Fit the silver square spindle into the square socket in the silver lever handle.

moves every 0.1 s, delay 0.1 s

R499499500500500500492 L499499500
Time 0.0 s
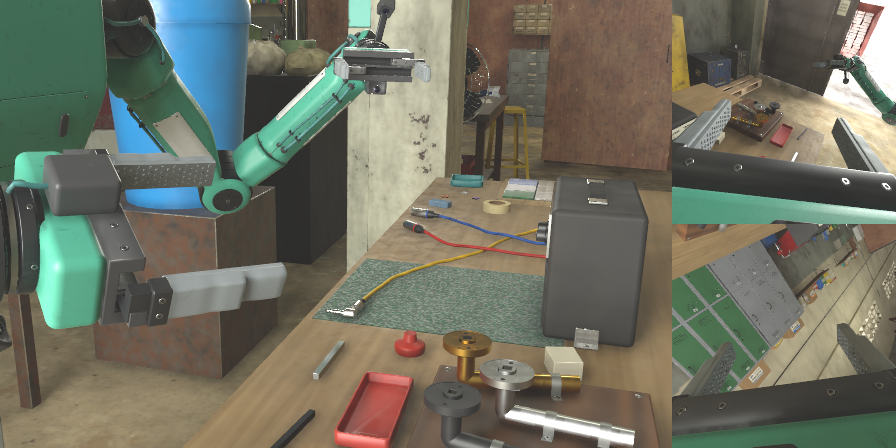C514 R485527365585507553454461579110e362571358 L519514521509508401400496491110e446569595

R500502509498498501500
R502506522494496502493
R504511537490493503500
R506515548487490505492
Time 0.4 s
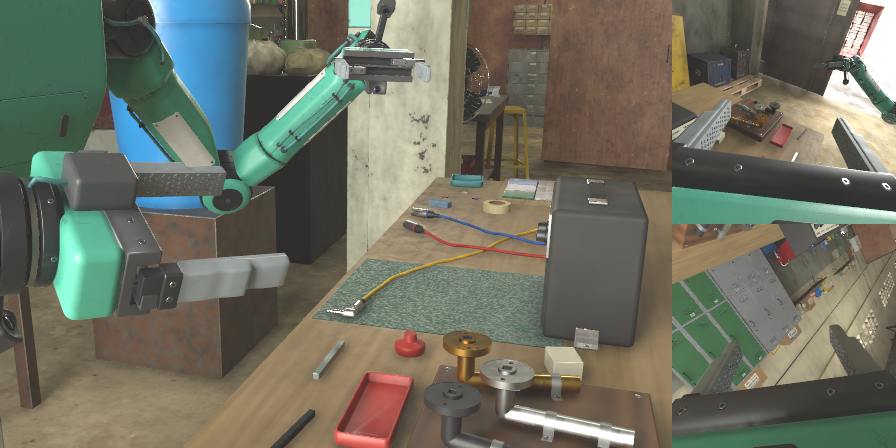C514 R486529370582512556451464580095e362571357 L519514521509508401400496491110e446569595

R507517553486489506500
R506519553485489506493e524495497
R505520553485488505500
R506520552484488505492
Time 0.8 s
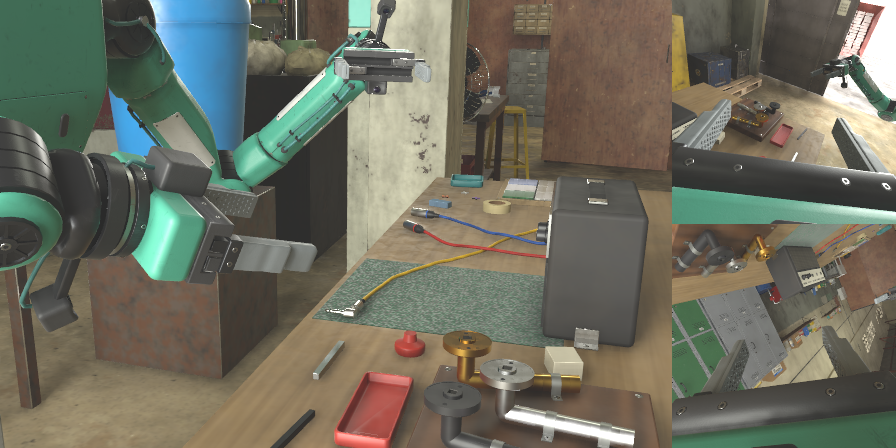C514 R489537392571530563442476577080e369569355 L520514521509508401400496491110e446569595

R506520550484488506500
R505520548485489506492
R504521546485489506500
R504521545485488506493 L498499500
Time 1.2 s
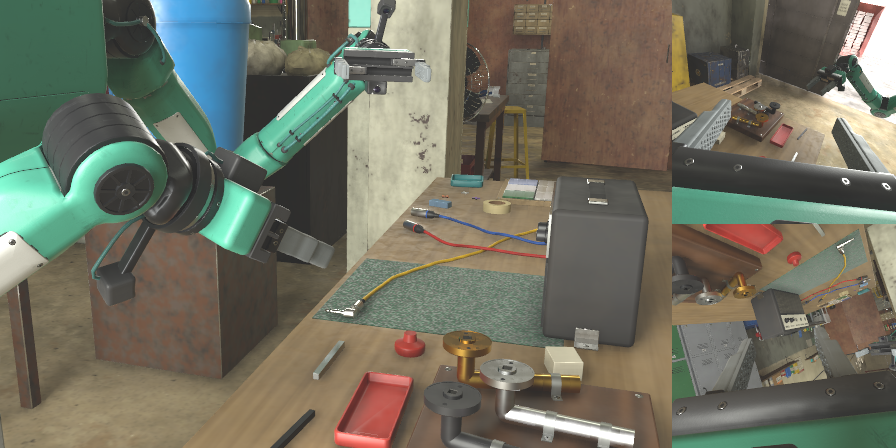C514 R493546413557550565431487571064e382566355 L520514521509508401400496491110e446569595

R504521543485488506500e540495513
R504523542485489506492
R504524540484489506500
R503524538484488505493
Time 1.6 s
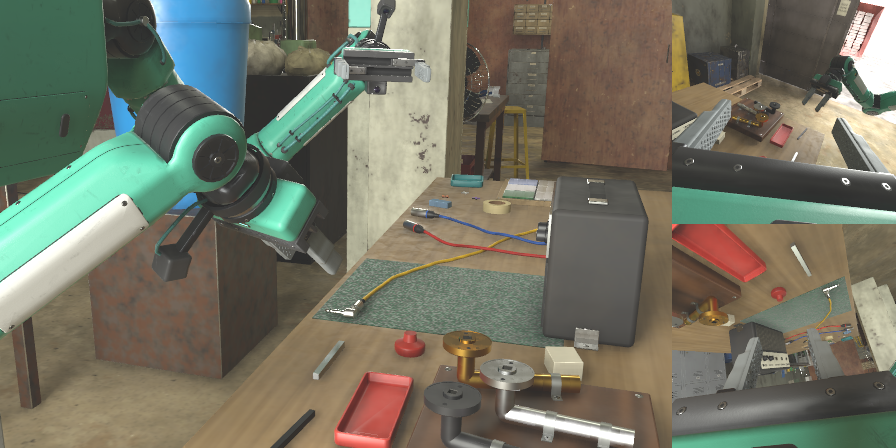C514 R495556431541568560421495561049e398564360 L520514521509508401400496491110e446569595

R503525535485488505500
R502527534485489506492
R502529532485489506500
R502531529485489505500e531494526
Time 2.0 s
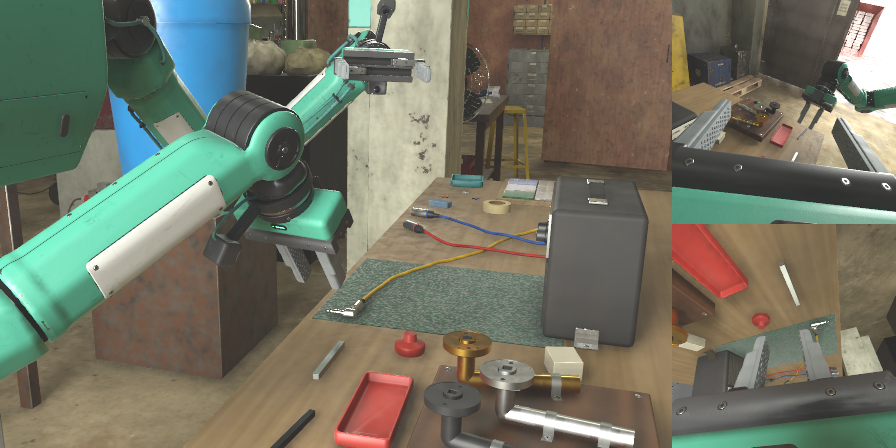C514 R497567446525584549412499547034e414560367 L520514521509508401400496491110e446569595

R502533525486489505500e526496526
R502535521487491505500
R502531515491494503500
R500524509496497501500
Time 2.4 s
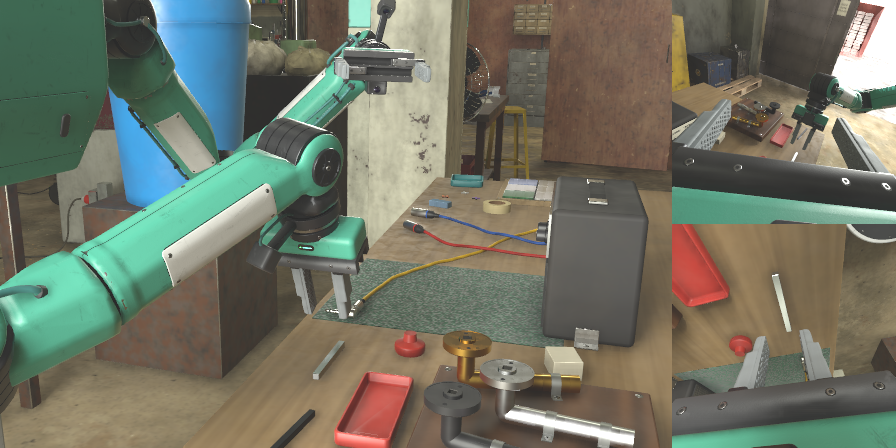C514 R499582456512593534406500534034e425558377 L520514521509508401400496491110e446569595

R499514503499499500500
hold
R499500500
hold
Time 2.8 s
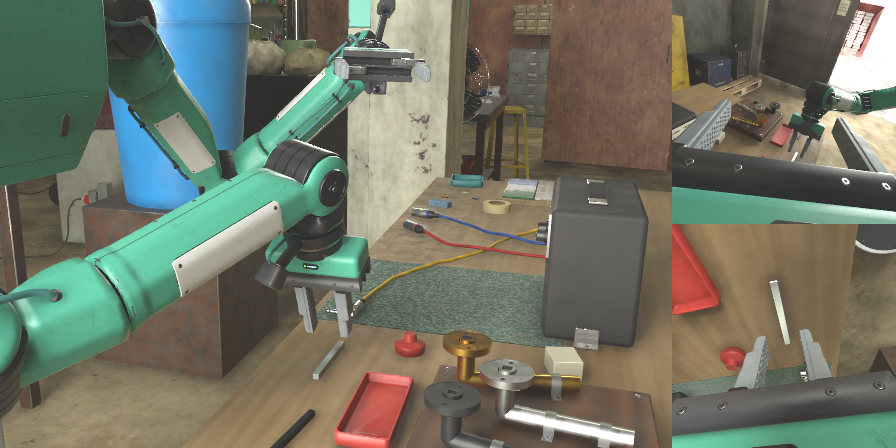C514 R499588458511594532405500532034e426559380 L519514521509508401400496491110e446569595

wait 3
R498498499
hold
R498498499
hold
hold
R499506500
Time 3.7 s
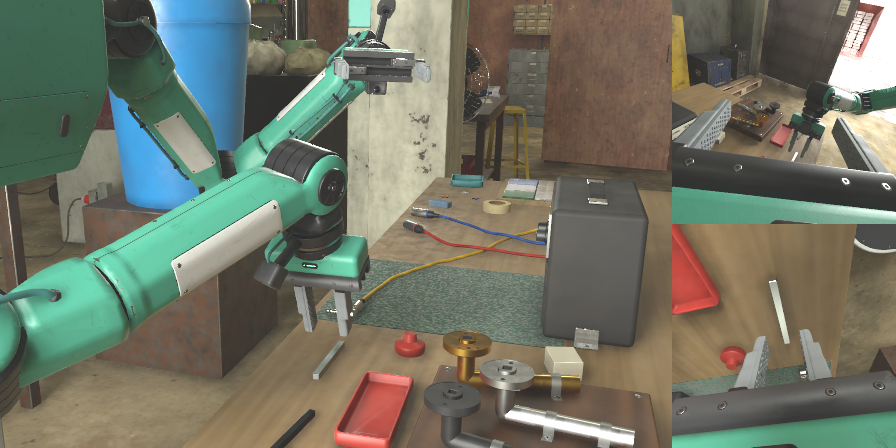C514 R499587458512594533405500532034e426559380 L520514521509507401400496491110e446569595

R499513500500500501500
R499519500
R500518501
R499515501
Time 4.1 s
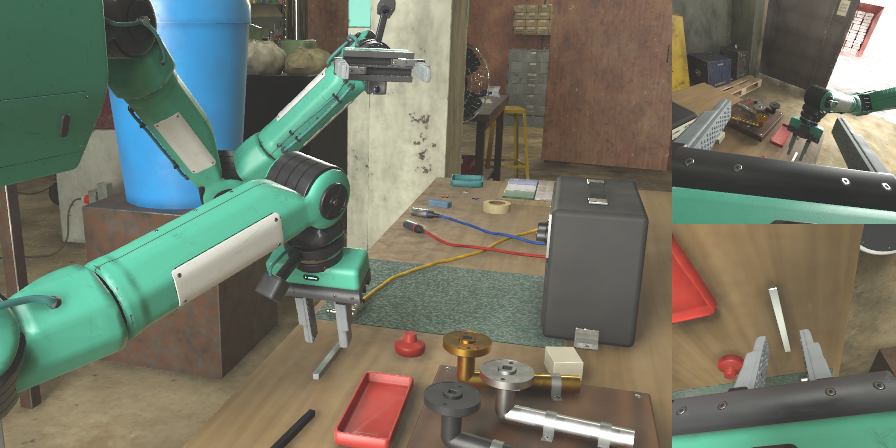C514 R499592458510594532405499532034e425560380 L520514521509507401400496491110e446569595

R499511501
hold
hold
hold
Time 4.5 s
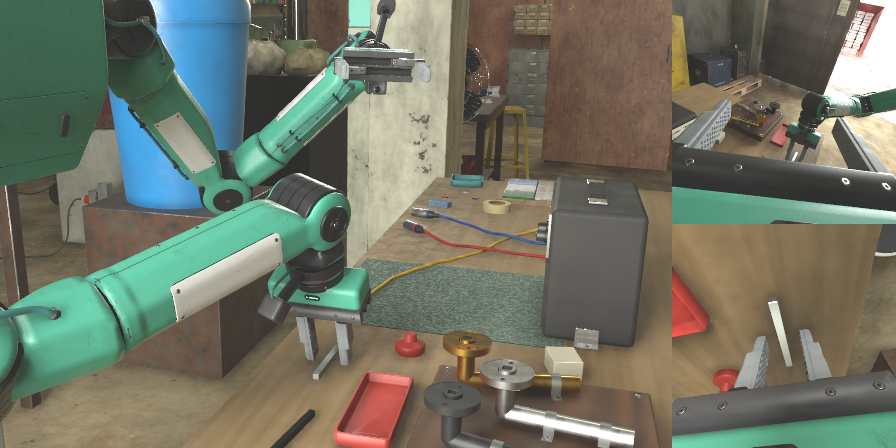C514 R499597458510594532405499532034e424562381 L520514521509508401400496491110e446569595

R499499500500500500466
hold
hold
hold
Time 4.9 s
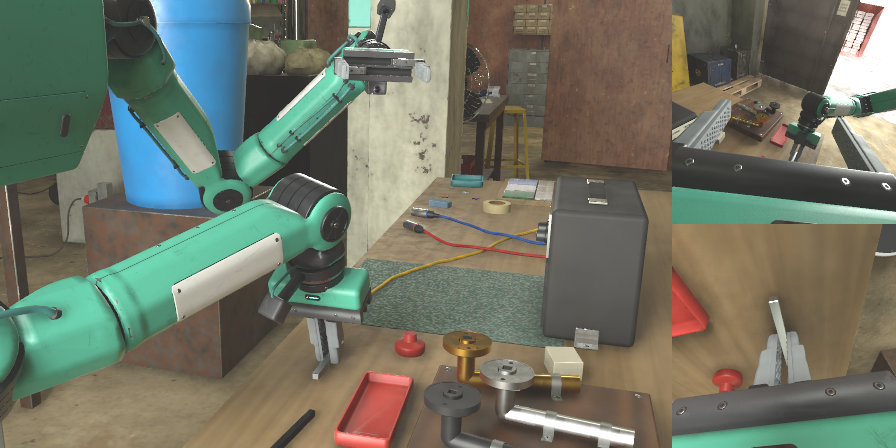C514 R499597458510594532405499532007e424562381 L520514521509508401400496491110e446569595

hold
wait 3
R500487497498499499500
R502474495496498498500e510490500
R506468493492494496500
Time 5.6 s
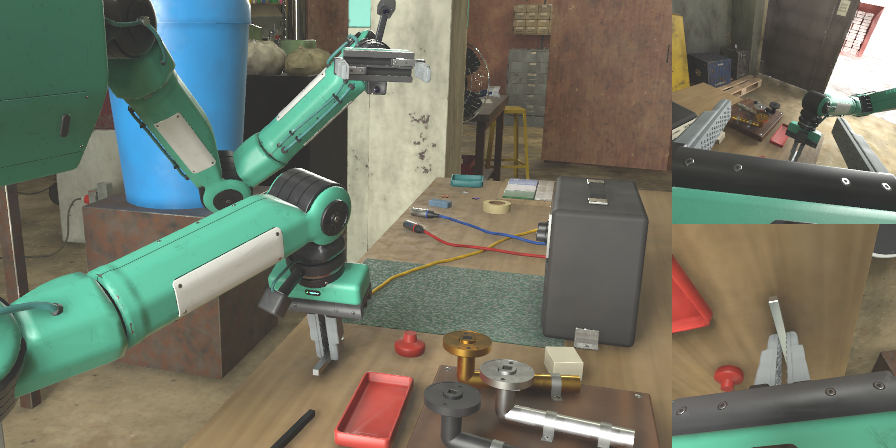C514 R499594458511594531405501531007e424561381 L520514521509508401400496491110e446569595

R508469490487491495500
R511471488485489494500
R512473486485489493500
R513476485485489493500
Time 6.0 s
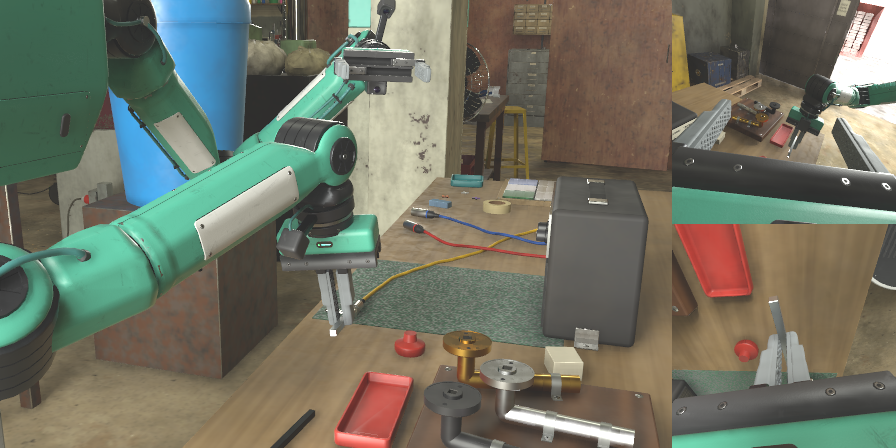C514 R504582454515598515402512518007e432552380 L520514521509507401400496491110e446569595

R513477484484489493500
R514478483484489494500
R514480483485489494500
R514481483485489494500
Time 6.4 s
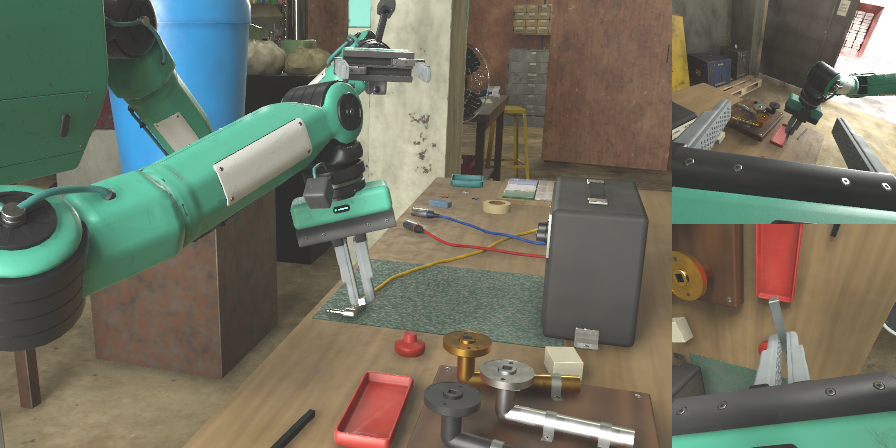C514 R510573447523597496403523498007e439540379 L520514521509507401400496491110e446569595

R514483483485489493500e509480498
R515484483485489493500
R514485483485489493500
R515485483485489493500
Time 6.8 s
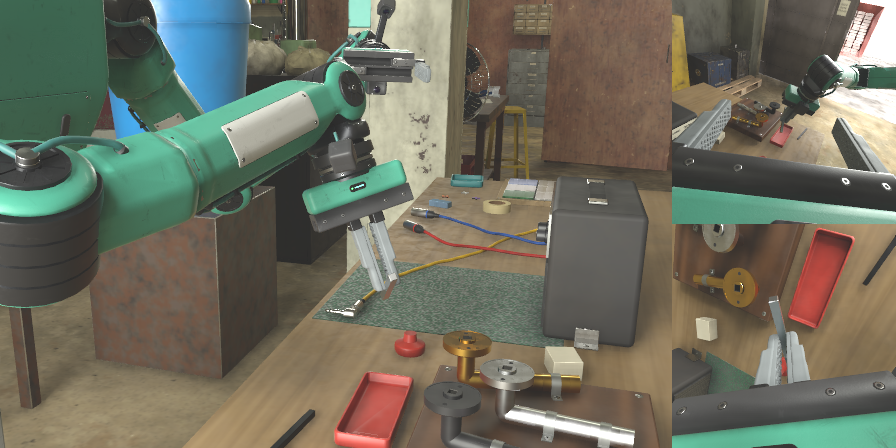C514 R516566440534592480407529476007e443531377 L520514521509507401400496491110e446569595

R514487483485489493500
R514489483485489493500
R514490484485489493500
R514490484485489493500
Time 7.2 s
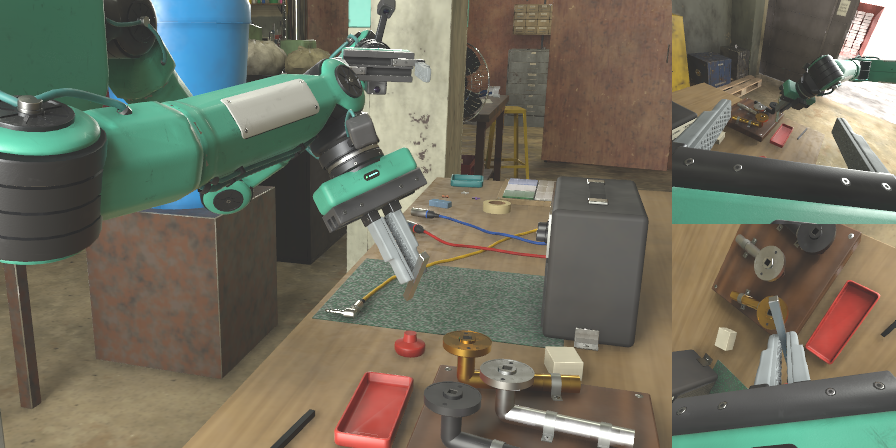C514 R523562433547582467416530455007e445522375 L520514521509507401400496491110e446569595

R513491484485489494500
R512492484485489494500
R513493484485489493500e502476494
R512495485485489493500e502476495
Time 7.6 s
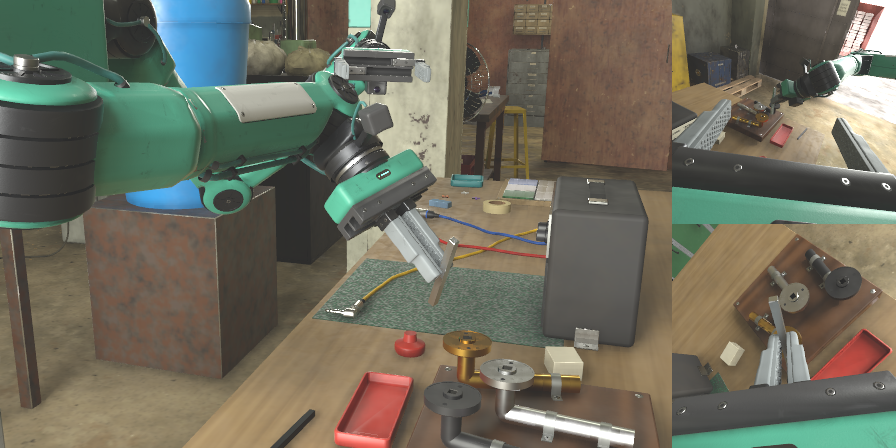C514 R529559426559569459427525437007e446516372 L520514521509507401400496491110e446569595

R512495485485489493500e501481496
R511497485485489493500e501477496
R512498484485489493500e503469499
R511500484485489494500e503471501
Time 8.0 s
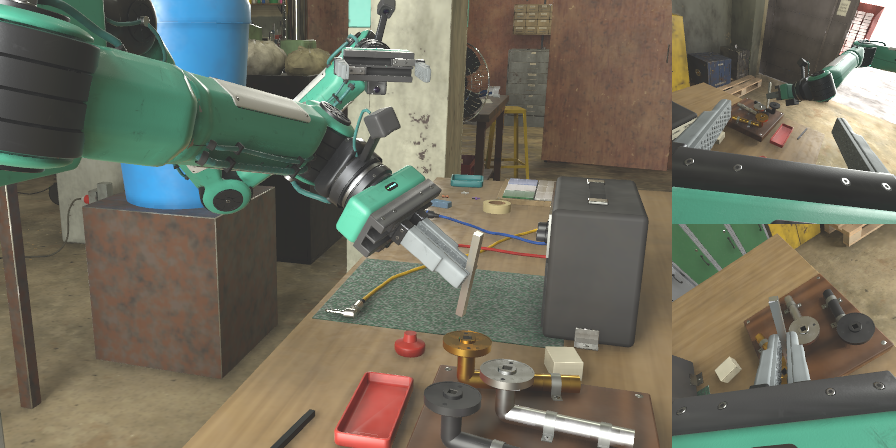C514 R535557420572553456440516421007e446506370 L520514521509508401400496491110e446569595

R511501485485489494500e501483500
R510504485486490494500e501491501
R510507485488491495500e504485506 Le502501500
R508509487493494496500e506482510
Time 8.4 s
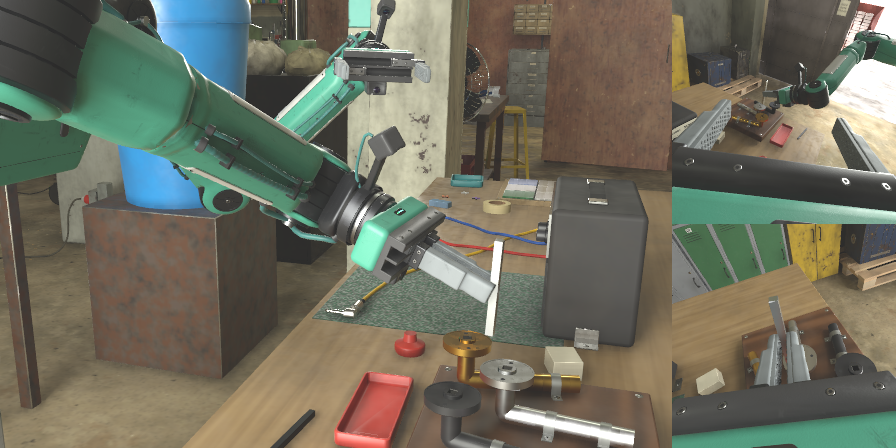C514 R540559414582538458454502411007e446497370 L520514521509507401400496491110e446569595

R505511490497497498500e506486511
R502507495
hold
hold
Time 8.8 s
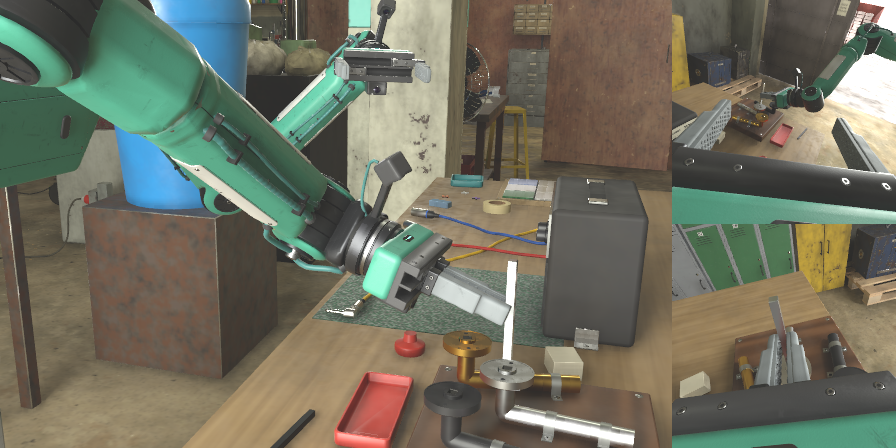C514 R542563410585533460457499410007e448491373 L520514521509507401400496491110e446569595

hold
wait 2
R499500500
hold
R498499500
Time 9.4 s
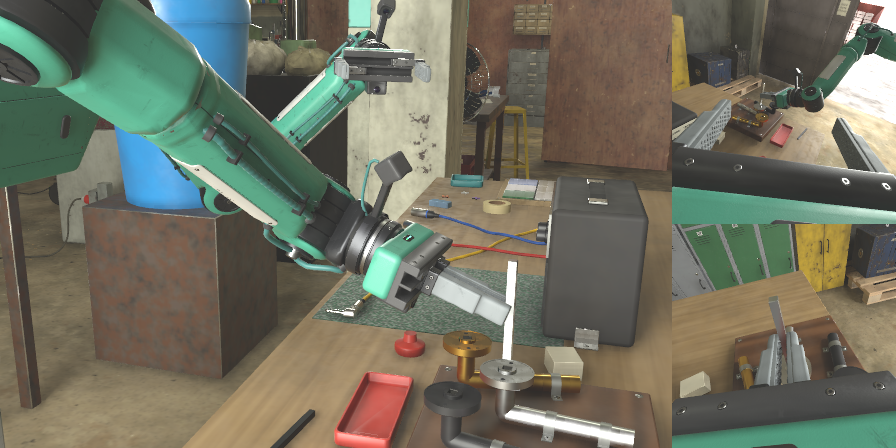C514 R542563410585534459457499410007e448491373 L520514521509507401400496491110e446569595

R498499500
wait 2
R499499499
R499499498501501501500
R499500497
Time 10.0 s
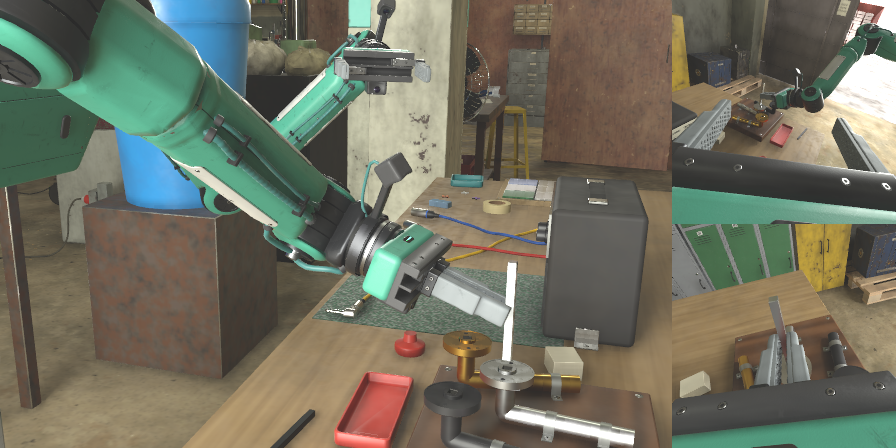C514 R542563410585534459457499410007e448492373 L520514521509507401400496491110e446569595

R499501498
R499503499
R499504500
R498504500
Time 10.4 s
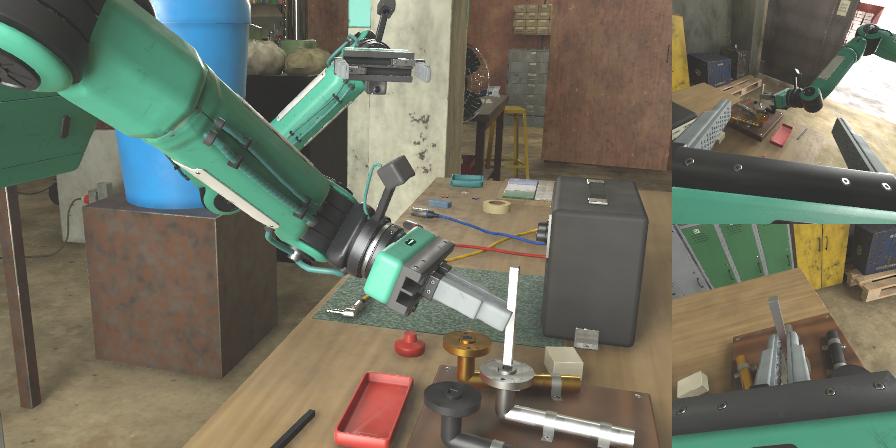C514 R542564410584535459456500410007e448492373 L520514521509508401400496491110e446569595

R498504500e503502505
R498504500e503501505
R499505500e502501504
R499505499e502501504
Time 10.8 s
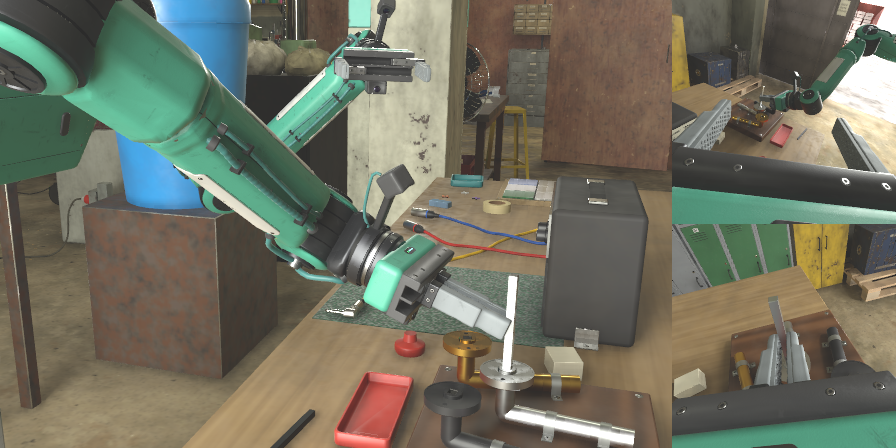C514 R542566410584535459456499410007e449493374 L520513521509508401400496491110e446569595

R499505499e502501504
R498503500e502500504
R498504500e502501504
R498505500e502502504
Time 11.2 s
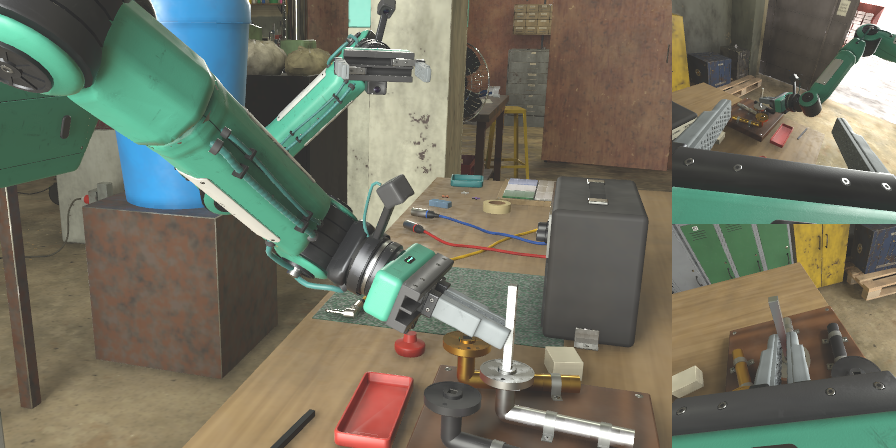C514 R542569410584535459456500410007e450493375 L520514521509507401400496491110e446569595

R499504500e502502504
R499504500e502502504
R498504500e502501504
R498505500e502502504
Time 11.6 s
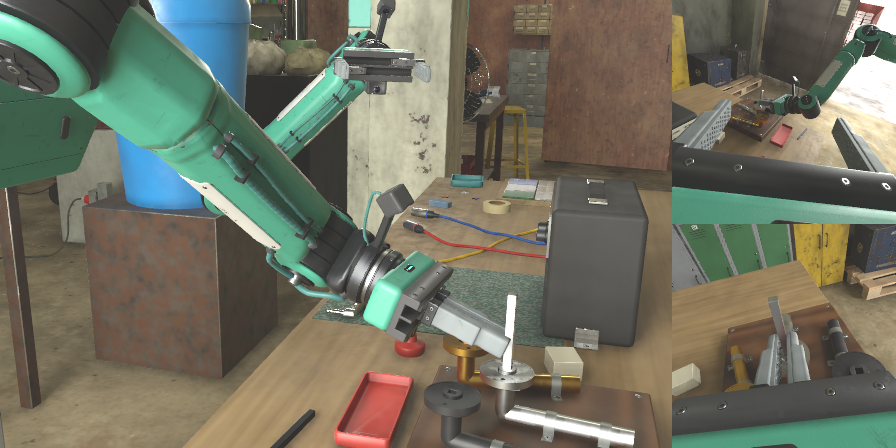C514 R542571410584535459456500410007e451493377 L519513521509508401400496491110e446570595

R498506500e502503504
R498505500e502503504
R499505500e502503504
R499499499e500501500
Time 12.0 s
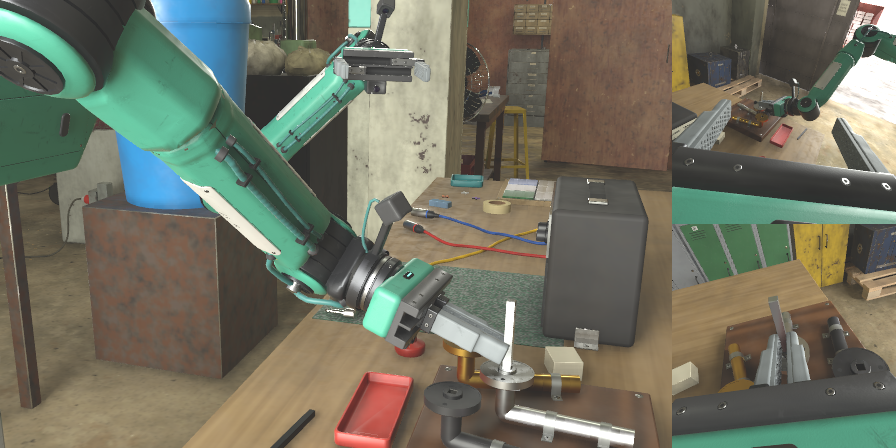C514 R542572410585534459456500410007e451493378 L519513521509507401400496491110e446569595

R499499500
hold
hold
hold
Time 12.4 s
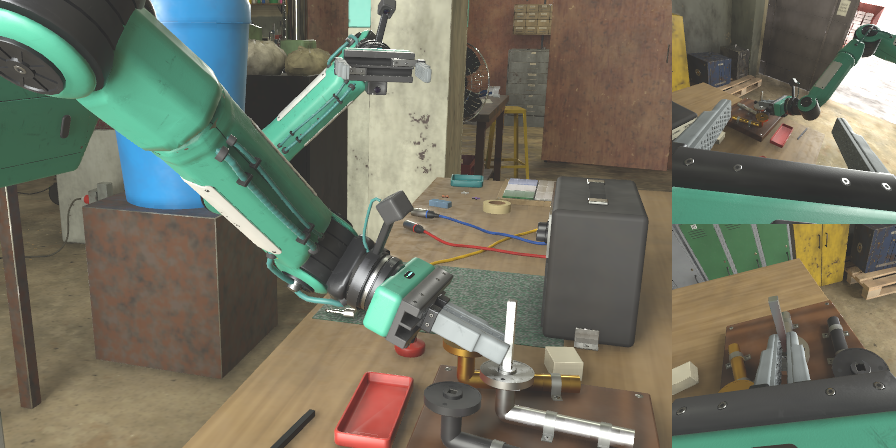C514 R542572410584534459456499410007e451493378 L520514521509508401400496491110e446569595

hold
R498499500500500500523
hold
hold
hold
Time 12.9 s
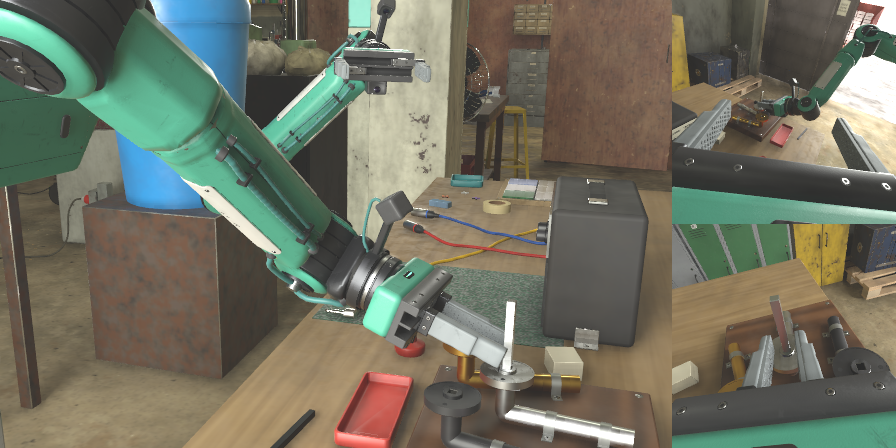C514 R542572410584535459456499410030e451493378 L520514521509508401400496491110e446569595

R498498499501500500515
R492494502
R485488506
R476480510
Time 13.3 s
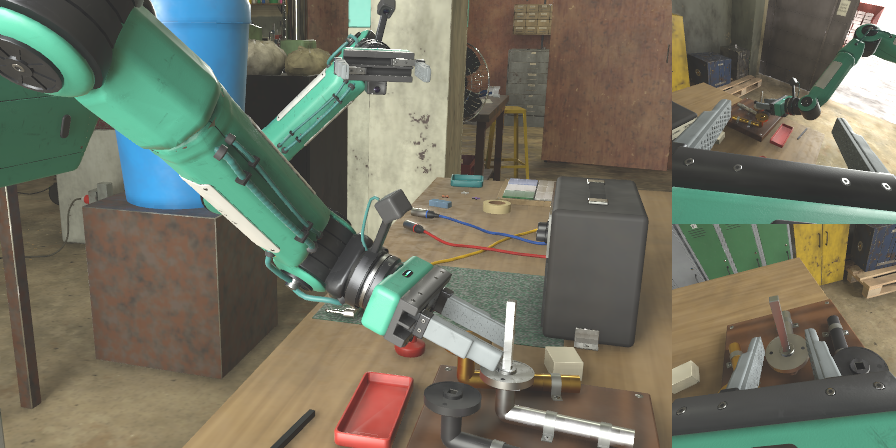C514 R541572410584535459456500410045e451493378 L520514521509508401400496491110e446569595

R469474513
R466470514
R467471514
R472473512
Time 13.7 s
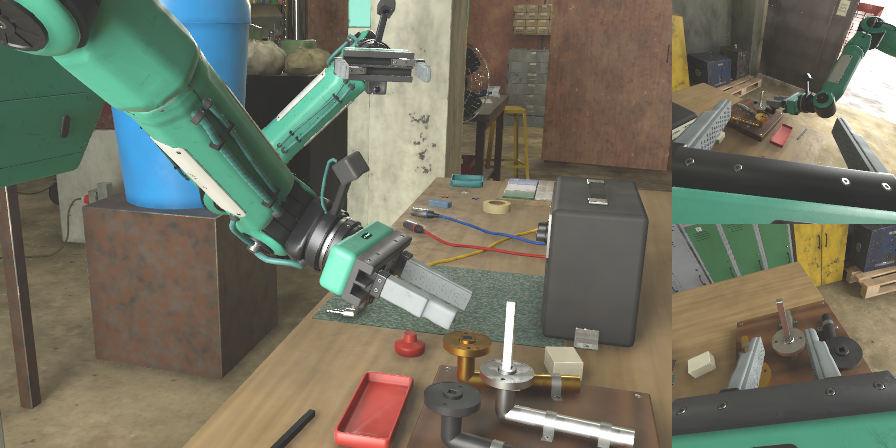C514 R530562416584535459457500410045e449485375 L519514521509507401400496491110e446569595

R477476510
R483481506
R488487504
R493493502
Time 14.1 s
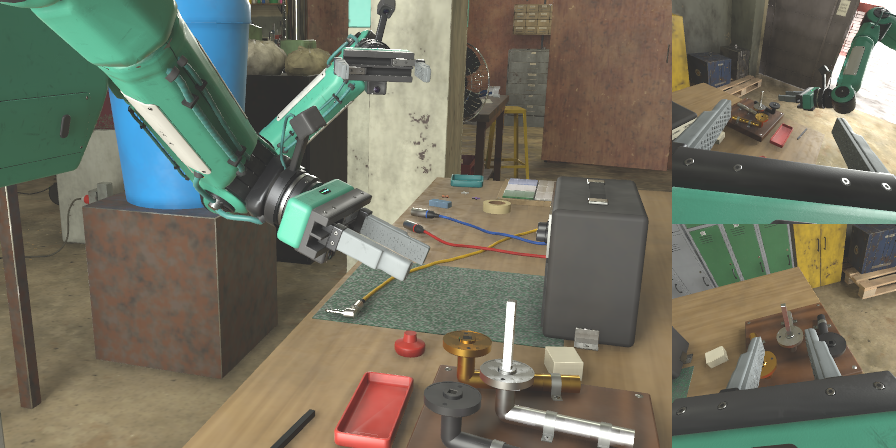C514 R520553420584535459457500410045e447478374 L520514521509507401400496491110e446569595

hold
hold
R499499499
hold
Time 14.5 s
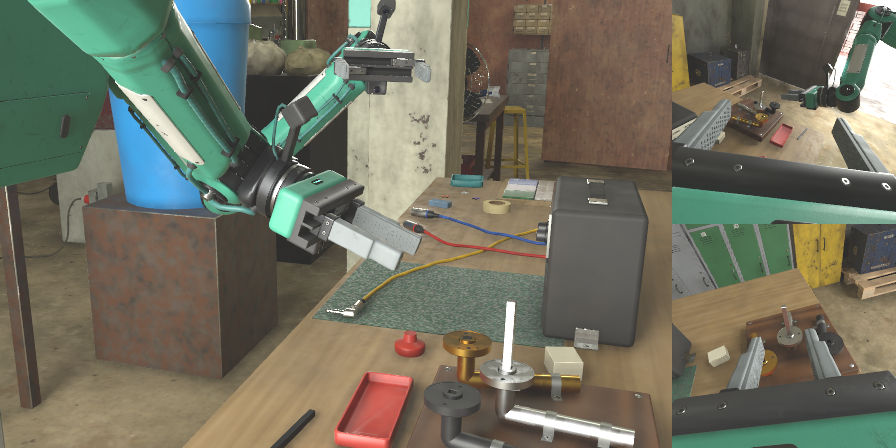C514 R519551421584535459456500410045e447477374 L520514521509507401400496491110e446569595

hold
R498499499
hold
hold
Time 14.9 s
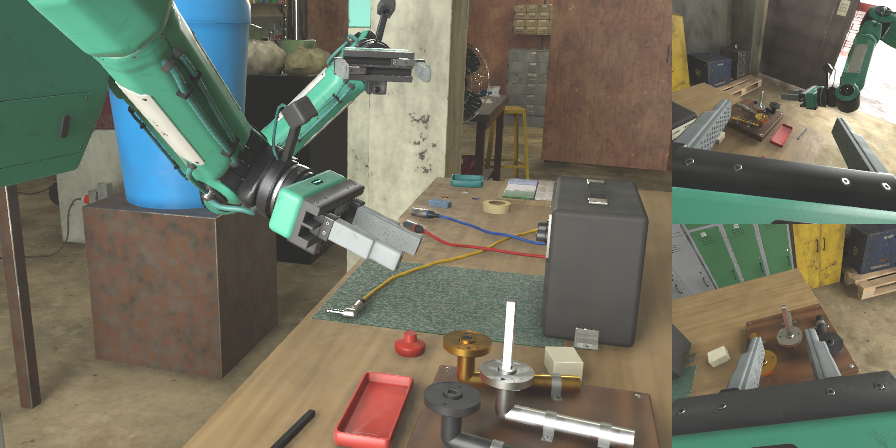C514 R519551421584535459456500410045e447477374 L520514521509507401400496491110e446569595

R499499499
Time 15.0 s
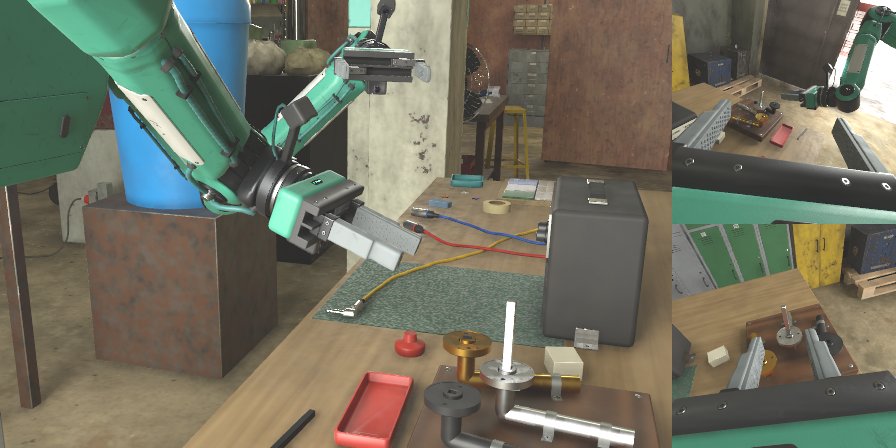C514 R519551421584535459456500410045e447477374 L520514521509507401400496491110e446569595

hold
hold
hold
hold
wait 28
done
